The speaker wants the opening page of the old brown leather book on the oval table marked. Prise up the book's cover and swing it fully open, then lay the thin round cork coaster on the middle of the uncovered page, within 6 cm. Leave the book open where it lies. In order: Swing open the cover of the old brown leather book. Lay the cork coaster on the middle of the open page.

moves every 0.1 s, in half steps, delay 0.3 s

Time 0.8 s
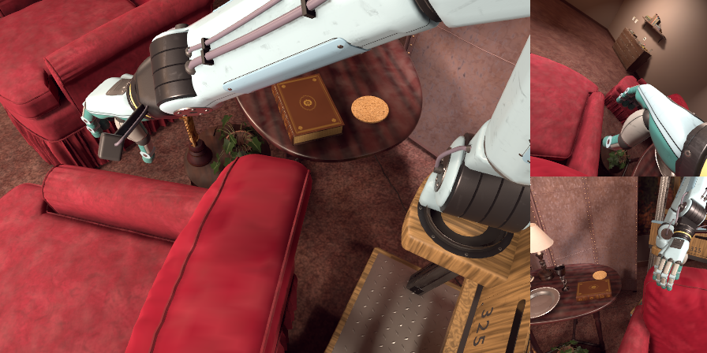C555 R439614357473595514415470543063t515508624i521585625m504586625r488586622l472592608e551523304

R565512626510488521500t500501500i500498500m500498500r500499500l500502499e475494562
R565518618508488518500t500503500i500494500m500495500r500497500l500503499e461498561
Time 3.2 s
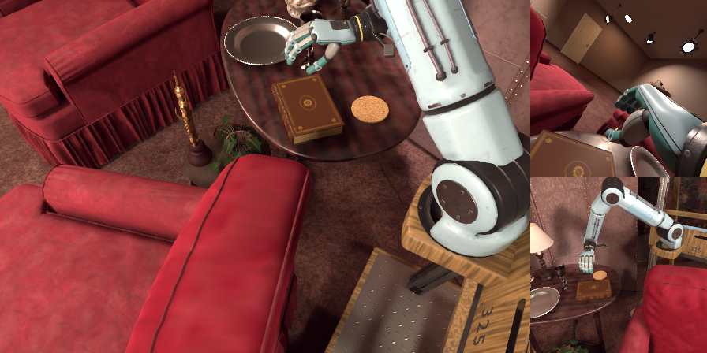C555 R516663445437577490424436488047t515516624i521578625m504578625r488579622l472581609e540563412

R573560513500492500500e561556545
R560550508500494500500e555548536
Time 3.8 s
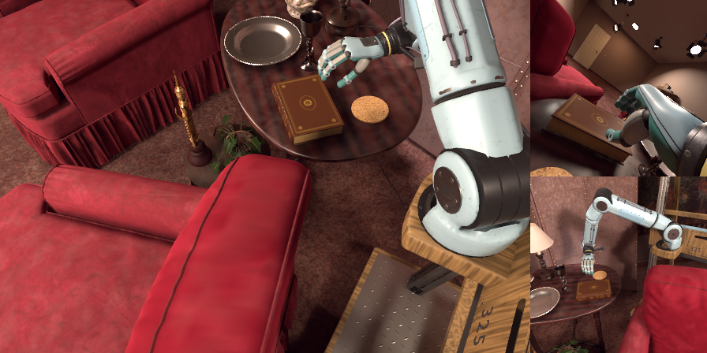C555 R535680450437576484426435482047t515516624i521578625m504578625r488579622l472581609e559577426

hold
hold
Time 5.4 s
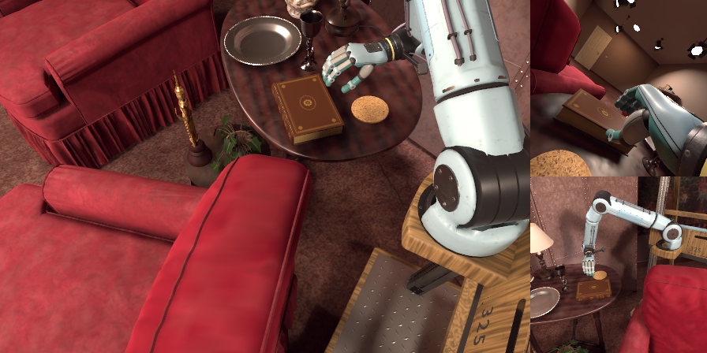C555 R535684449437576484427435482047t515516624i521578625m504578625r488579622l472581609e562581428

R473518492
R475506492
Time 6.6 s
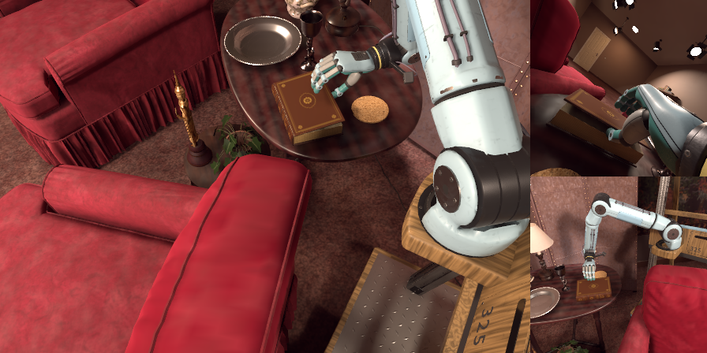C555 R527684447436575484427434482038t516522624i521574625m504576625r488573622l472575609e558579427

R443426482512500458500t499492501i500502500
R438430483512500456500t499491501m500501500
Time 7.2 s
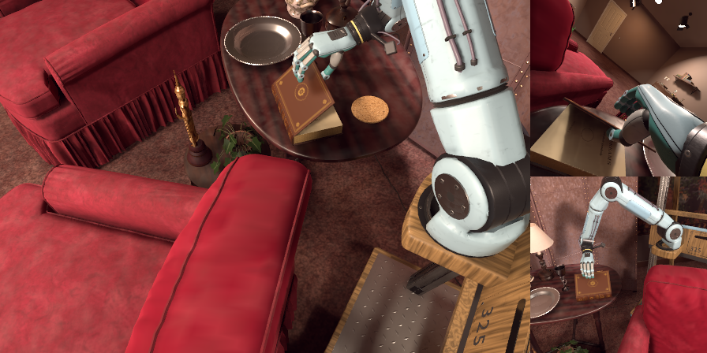C555 R513668443466593491409464477043t515516624i521574625m504574625r488574622l472576609e543555406

R427474477513500454500t500503500
R429482477513500454500
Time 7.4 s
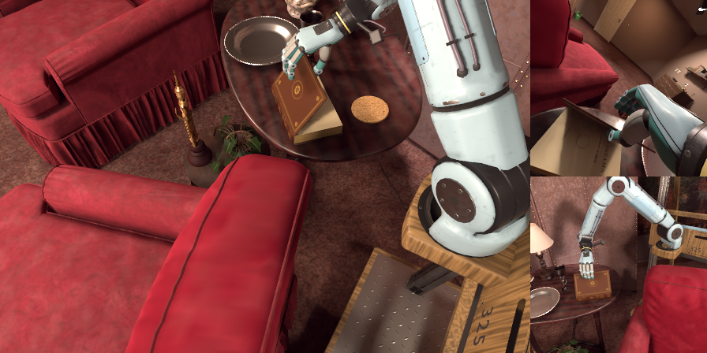C555 R509665442475597493406474476043t515516624i521574625m504574625r488574622l472576609e537549398

R427496479513502454500t500503500
R423510478513500454500
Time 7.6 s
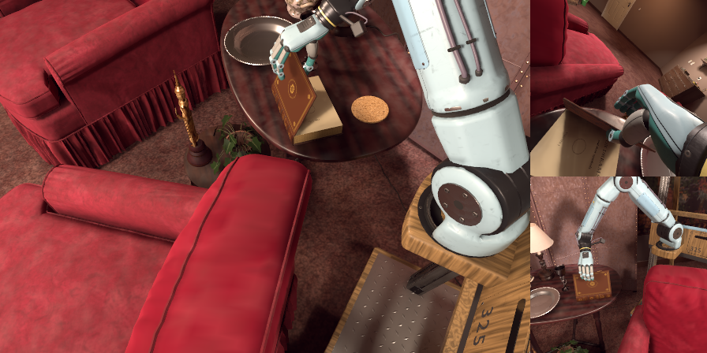C555 R503663440489599496404488476043t515517624i521574625m504574625r488574622l472576609e532545390

R419526477513500454500
R419540477512500456500
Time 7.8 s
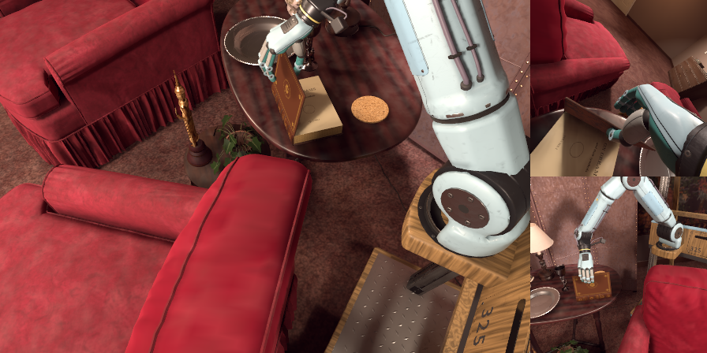C555 R498663439502600500403502476041t515518624i521574625m504574625r488574622l472576609e527543383

R421554477512500456500
R426564481514500458500
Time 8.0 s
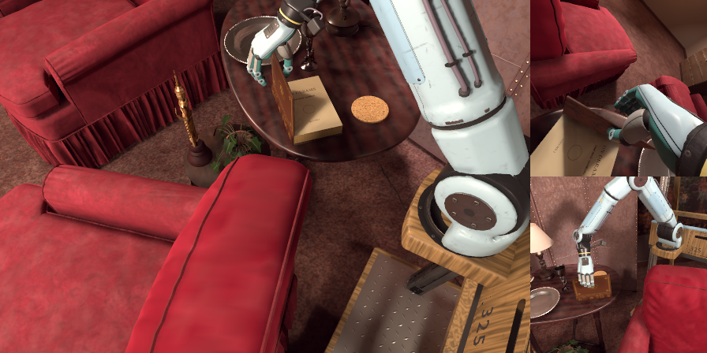C555 R490665437519598504405519476040t515519624i521574625m504574625r488574622l472576609e520544378

R436572483512500460500
R448574484511500462500
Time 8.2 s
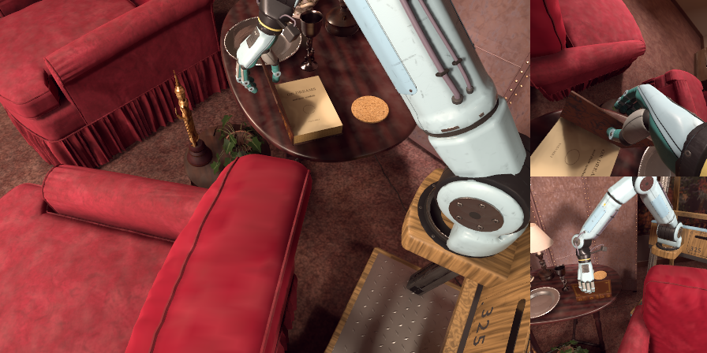C555 R486669436528596506407529477040t515519624i521574625m504574625r488574622l472576609e511548374

R463570489510500467500
R477562493508498475500
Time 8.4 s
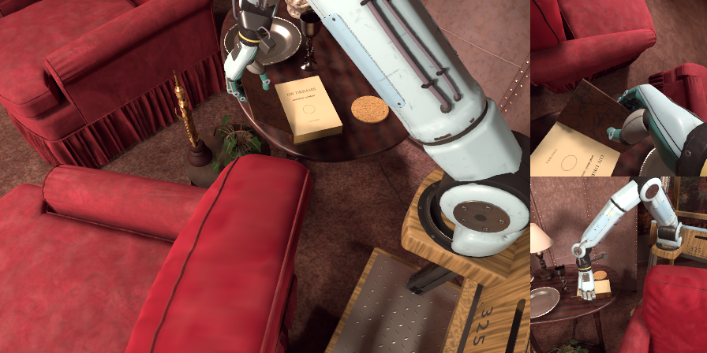C555 R480675434540591509411541478040t515519624i521574625m504574625r488574622l472577609e502554370

R489554495506498485500
R495548497504500491500
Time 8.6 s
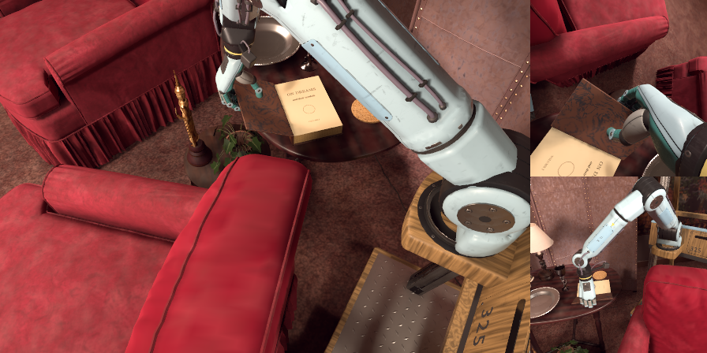C555 R477681433549586511416550479040t515519624i521574625m504574625r488574622l472577609e494561366

R489538495
R481526493500500498500l501500500e486524505
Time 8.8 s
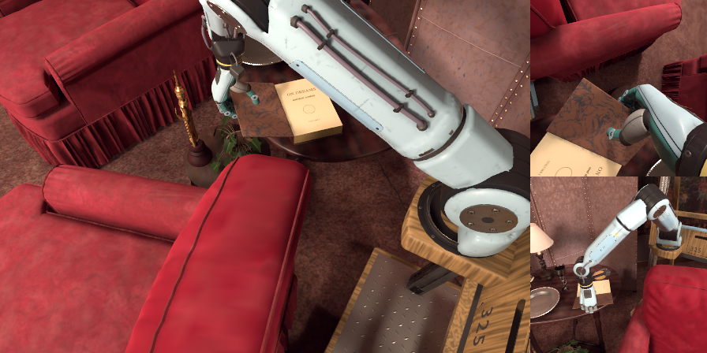C555 R476687433554583514420556480040t515519624i521574625m504574625r488574622l472577609e490567365

R471514491
R465502490
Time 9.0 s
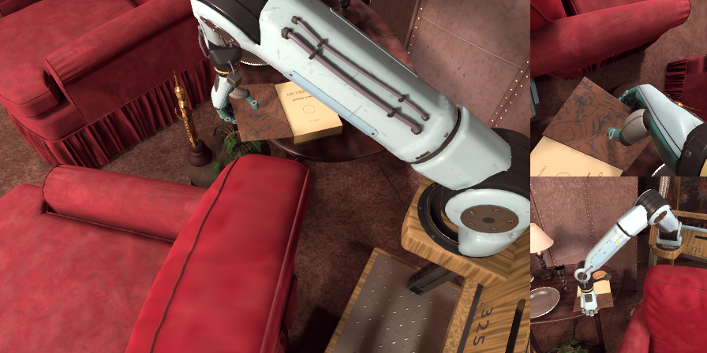C555 R475690433555582514420557481040t515519624i521574625m504574625r488574622l472577609e488570365

R465494490
R471490491l499500500
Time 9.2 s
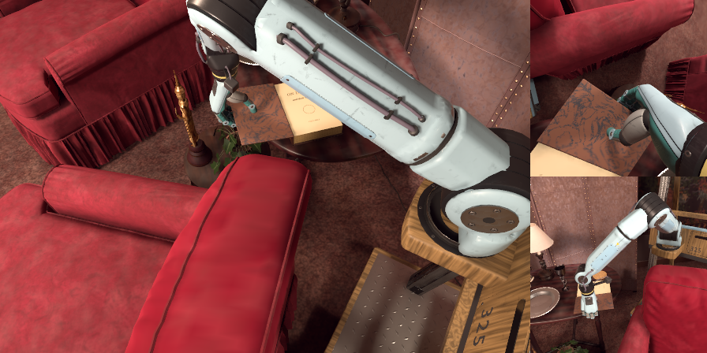C555 R472691432556582514421557480040t515519624i521574625m504574625r488574622l473577609e487571365

R481492493
hold
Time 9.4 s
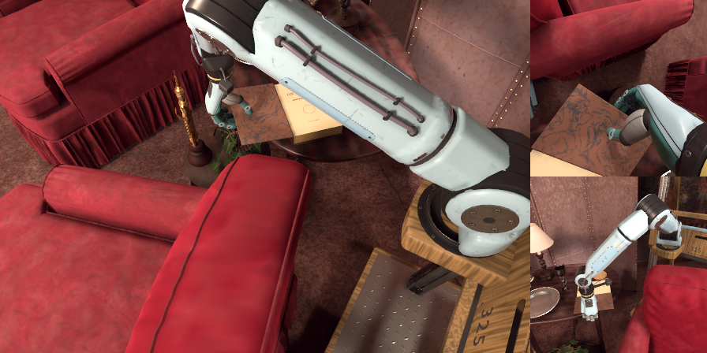C555 R470691432556582514421557480040t515519624i521574625m504574625r488574622l473577609e486572364

hold
hold
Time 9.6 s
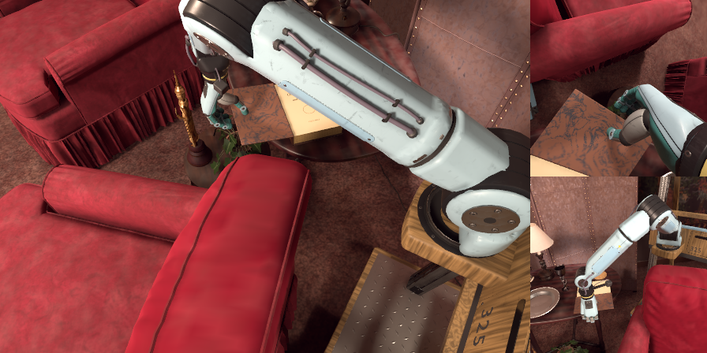C555 R468691431556582514421557480040t515519624i521574625m504574625r488574622l472577609e485572363

R502476500
R504452501499500504500
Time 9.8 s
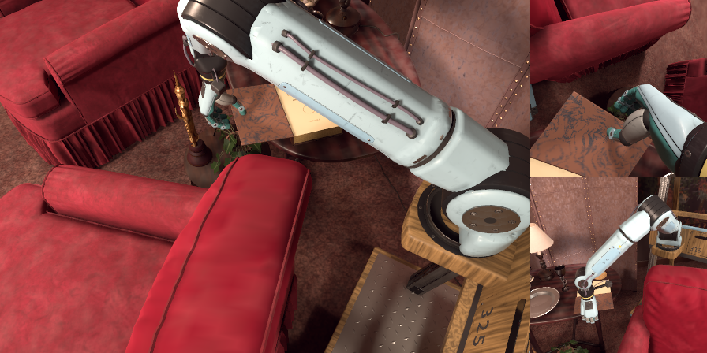C555 R467691431556582514421557480040t515519624i521574625m504574625r488574622l472577609e485573363

R519426505498506510500
R538416511497512514500
R568424518498524516500
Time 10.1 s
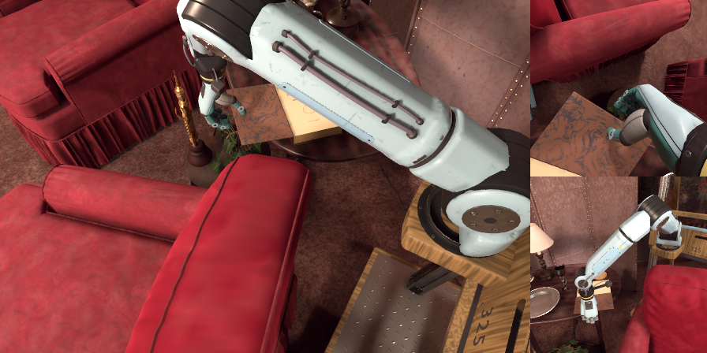C555 R467689431556582514420557480040t515519624i521574625m504574625r488574622l472577609e486571362

R592444522498534516500e566430526
R611466524498540518500e572436535
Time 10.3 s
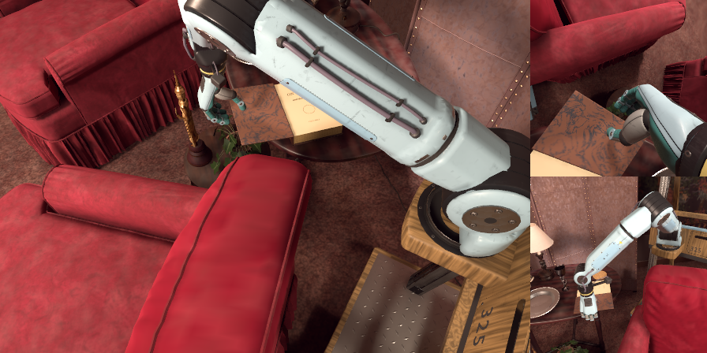C555 R469683431553584512419555481040t515519624i521574625m504574625r488574622l472577609e490565362

R624482525498542518500
R632494523500542518500
